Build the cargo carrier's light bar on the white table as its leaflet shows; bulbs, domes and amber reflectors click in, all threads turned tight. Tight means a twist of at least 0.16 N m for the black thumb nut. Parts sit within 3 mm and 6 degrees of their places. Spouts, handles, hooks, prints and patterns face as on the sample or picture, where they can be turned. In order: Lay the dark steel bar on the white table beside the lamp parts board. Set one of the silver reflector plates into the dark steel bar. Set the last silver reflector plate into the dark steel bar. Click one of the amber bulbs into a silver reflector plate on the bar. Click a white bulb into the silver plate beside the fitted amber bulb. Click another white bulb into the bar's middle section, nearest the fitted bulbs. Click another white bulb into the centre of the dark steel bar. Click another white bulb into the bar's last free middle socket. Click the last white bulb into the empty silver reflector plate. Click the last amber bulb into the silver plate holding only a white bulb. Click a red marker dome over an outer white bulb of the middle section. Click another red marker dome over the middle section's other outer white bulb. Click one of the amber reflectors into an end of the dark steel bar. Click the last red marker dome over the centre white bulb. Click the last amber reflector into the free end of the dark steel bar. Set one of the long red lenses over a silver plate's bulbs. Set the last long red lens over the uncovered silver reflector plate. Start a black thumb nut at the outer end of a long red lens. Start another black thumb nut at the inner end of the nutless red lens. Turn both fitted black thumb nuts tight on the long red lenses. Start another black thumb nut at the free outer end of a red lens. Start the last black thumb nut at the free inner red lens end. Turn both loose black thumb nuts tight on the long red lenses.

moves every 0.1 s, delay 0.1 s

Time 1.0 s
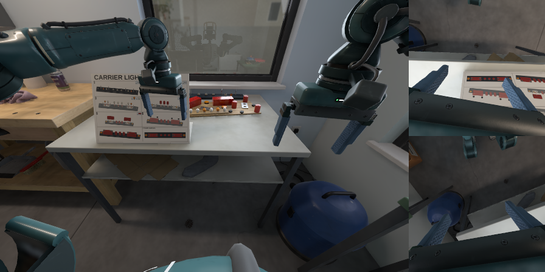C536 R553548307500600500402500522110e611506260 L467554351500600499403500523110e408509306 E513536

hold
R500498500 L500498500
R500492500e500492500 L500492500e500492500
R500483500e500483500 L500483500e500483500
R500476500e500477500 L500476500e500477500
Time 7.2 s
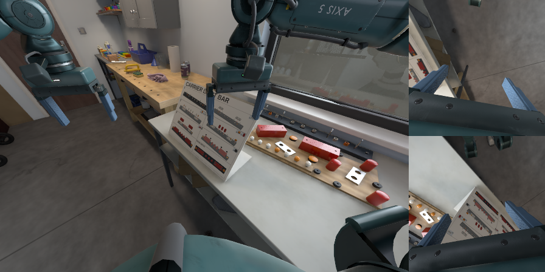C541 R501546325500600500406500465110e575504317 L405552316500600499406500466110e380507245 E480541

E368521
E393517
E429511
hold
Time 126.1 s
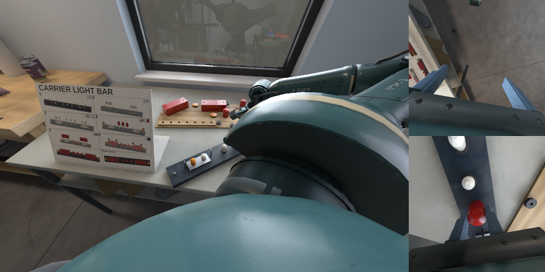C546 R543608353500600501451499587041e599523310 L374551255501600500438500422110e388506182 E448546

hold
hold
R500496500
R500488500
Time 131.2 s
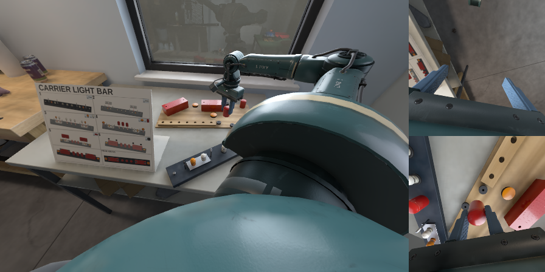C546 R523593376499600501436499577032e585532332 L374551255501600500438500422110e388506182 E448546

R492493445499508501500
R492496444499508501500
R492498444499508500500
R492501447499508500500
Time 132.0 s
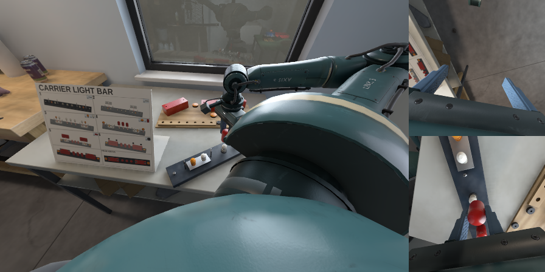C546 R518594339499600501451499587032e591528324 L374551255501600500438500422110e388506182 E448546

hold
hold
hold
R500507501
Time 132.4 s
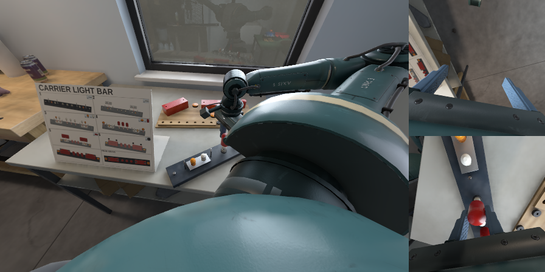C546 R518596338499600500451500587032e591528324 L374551255501600500438500422110e388506182 E448546

R500515501
R500522500
R500524500
R500520500
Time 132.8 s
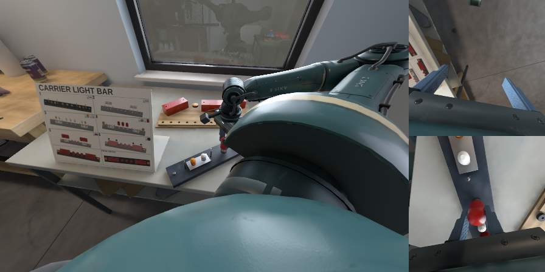C546 R518604338500600500452500587032e590528326 L374551255501600500438500422110e388506182 E448546

R500513500
R500506500
hold
hold
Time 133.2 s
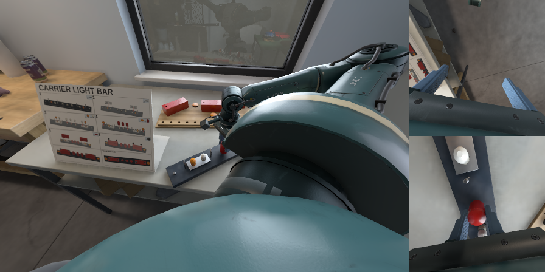C546 R518607338499600500452500587032e589528327 L374551255501600500438500422110e388506182 E448546

R500506500
R500511500
R500514500
R500517500
R500518500
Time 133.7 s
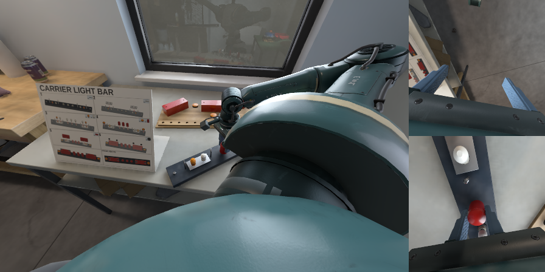C546 R518608339500600501452499587032e589529328 L374551255501600500438500422110e388506183 E448546

R500517500
R500511500
R500504500
R500501500
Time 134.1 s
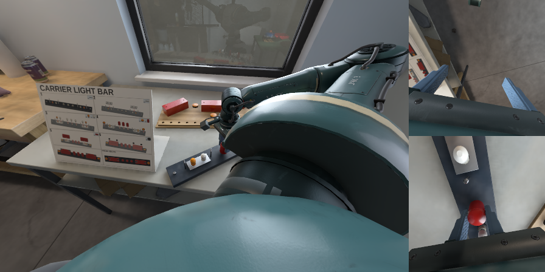C546 R518608339499600501452499588032e589528327 L373551255501600500438500422110e388506182 E448546

R500499500
hold
hold
hold
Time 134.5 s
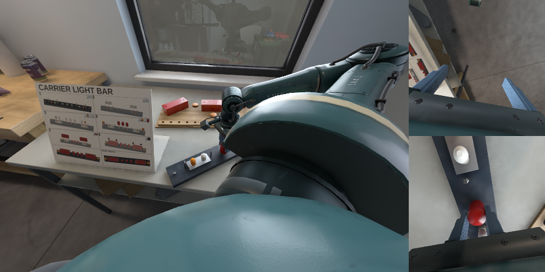C546 R518608338499600500452499587032e589528327 L374551255501600500438500422110e388506182 E448546

hold
R500498500500500500511
hold
hold
hold
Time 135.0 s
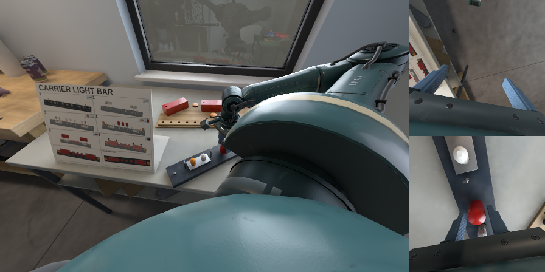C546 R518607338499600501452499588043e589528327 L374551255501600500438500422110e388506182 E448546

R500496500
R500487500
R499474502
R498462504500502500500e506503493
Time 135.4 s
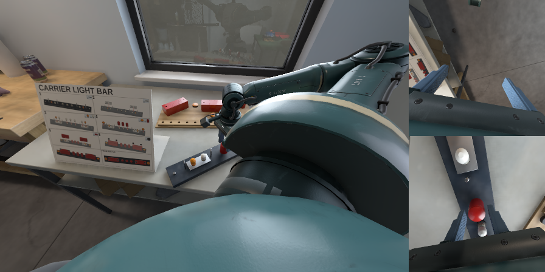C546 R518599339499600501452499588043e590527326 L374551255501600500438500422110e388506182 E448546

R494465514499507501506
R489480528499511502500
R483494541499515502500
R480500549499518502500
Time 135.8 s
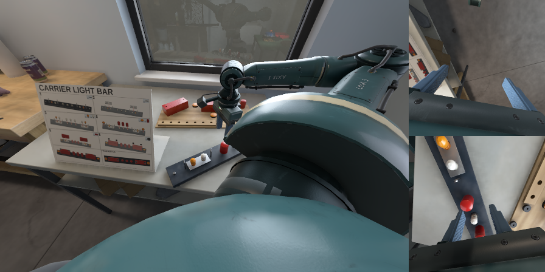C546 R514592349497600500464499593049e588531329 L374551255501600500438500422110e388506182 E448546

R479501553499520503500
R479501554499520504500
R479501554500520504500
R479501554501520503500
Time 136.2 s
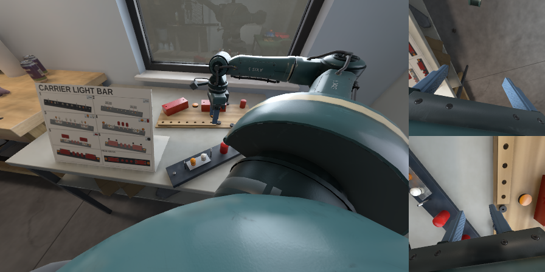C546 R505592371492600499492501600049e577537339 L374551255501600500438500422110e388506182 E448546

R478500554501520503500
R478500555501519504500
R479500555502519504500
R479500556502520503500
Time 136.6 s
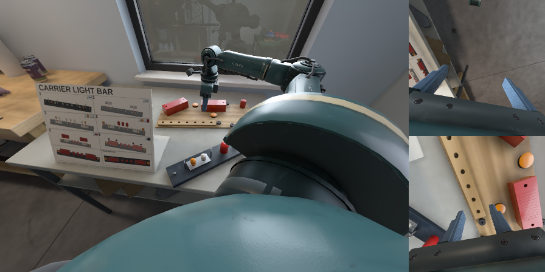C546 R496591393486599501520501598049e564543348 L374551255501600500438500422110e388506182 E448546

R479500556502520503500
R479500556503520503500e453506514
R481501552503519503500e451502512
R483503545503517502500e452500508
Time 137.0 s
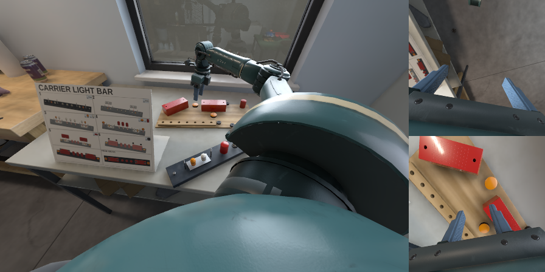C546 R487592418483598507550502587049e544546354 L374551255501600500438500422110e388506182 E448546

R488515534503514502500e464501504
R493531522503513501500e477507501
R497537512502510500500e486513499
R499530505501506500500
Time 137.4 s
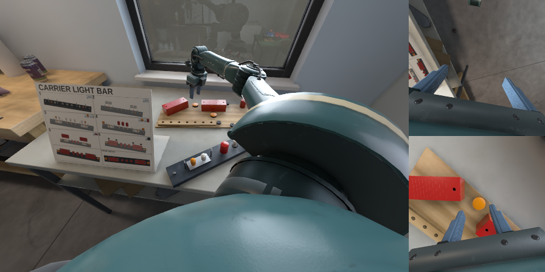C546 R483604426483598511563502578049e531548355 L374551255501600500438500422110e388505182 E448546

R500517502501502500500
R501506501
hold
hold
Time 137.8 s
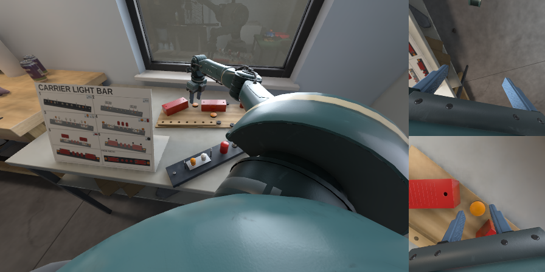C546 R484606426483598512564501577049e531550354 L374551255501600500438500422110e388506182 E448546

R500500500
R500503500
R500508500
R500512500
R500514500
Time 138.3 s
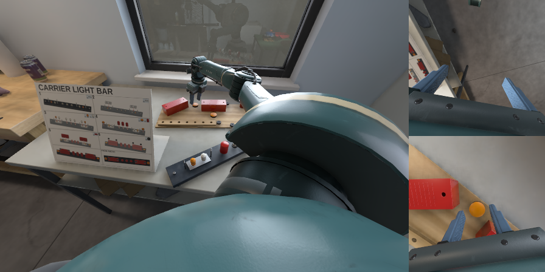C546 R484609426483598512564501577049e530551354 L374551255501600500438500422110e388506182 E448546

R499513500
R499510500
R500506500
hold
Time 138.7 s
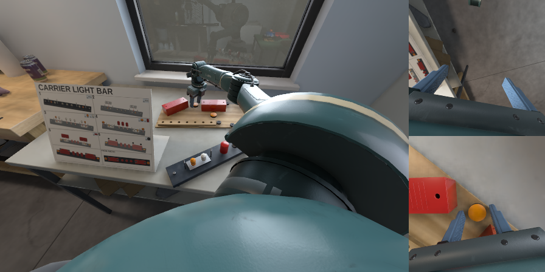C546 R483614426483598512564501577049e529553354 L374551255501600500438500422110e388506182 E448546

hold
R500500500500500500479
hold
hold
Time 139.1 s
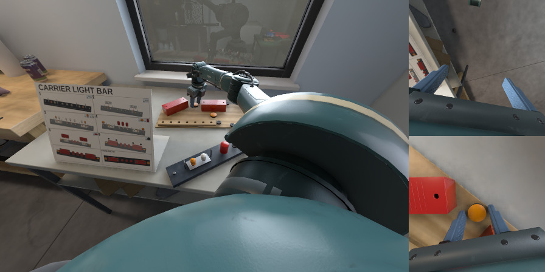C546 R483614426483598512564501577035e529553354 L374551255501600500438500422110e388506182 E448546

hold
hold
hold
R500491500500500500492
R501480500
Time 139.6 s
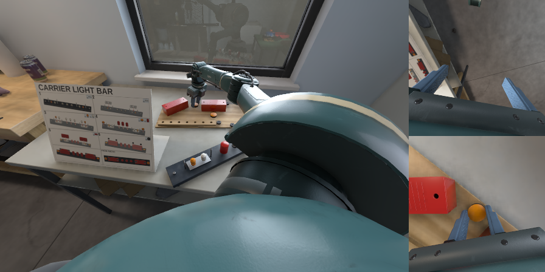C546 R483612426483598512564501577034e530553354 L374551255501600500438500422110e388506182 E448546

R504466498500497500500
R507458496500493500500
R517465492500490500500
R526479488500489500500
